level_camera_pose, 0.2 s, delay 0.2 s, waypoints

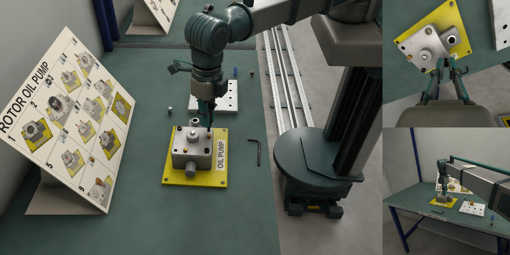R 21 512 600, 0 100 0, 52 0 85, 11. Base. Camera 1477, -2 67 74, 100 3 0
R505628400500600500552500585011 B500500500

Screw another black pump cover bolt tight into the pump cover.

R505629400500600500552500585000
